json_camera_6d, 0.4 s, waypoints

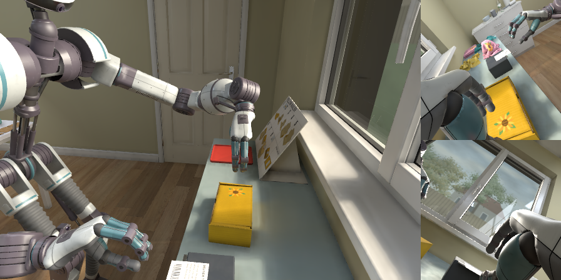R -156 247 530, 87 48 12, 49 -79 -38, 35, tips 21 31 153, 30 86 154, 6 85 155. L 90 75 833, -2 95 32, 3 -32 95, 51, tips 22 -19 153, 30 -90 155, 6 -92 155. Base. Camera 1346, 1 -92 -39
{"right": {"position": [-0.156, 0.247, 0.530], "rotation": [0.086, -0.385, 0.919, 0.487, -0.788, -0.376], "gripper": 0.035, "thumb": [0.021, 0.031, 0.153], "index": [0.030, 0.086, 0.154], "middle": [0.006, 0.085, 0.155]}, "left": {"position": [0.090, 0.075, 0.833], "rotation": [-0.999, -0.027, 0.025, 0.032, -0.318, 0.947], "gripper": 0.051, "thumb": [0.022, -0.019, 0.153], "index": [0.030, -0.090, 0.155], "middle": [0.006, -0.092, 0.155]}, "base": [0.000, 0.000, 0.000]}

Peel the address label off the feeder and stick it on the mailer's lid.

{"right": {"position": [-0.156, 0.247, 0.530], "rotation": [0.086, -0.385, 0.919, 0.488, -0.788, -0.376], "gripper": 0.035, "thumb": [0.022, 0.030, 0.153], "index": [0.030, 0.086, 0.155], "middle": [0.006, 0.086, 0.155]}, "left": {"position": [0.090, 0.075, 0.833], "rotation": [-0.999, -0.028, 0.024, 0.032, -0.318, 0.948], "gripper": 0.036, "thumb": [0.022, -0.027, 0.153], "index": [0.030, -0.081, 0.155], "middle": [0.006, -0.084, 0.155]}, "base": [0.000, 0.000, 0.000]}
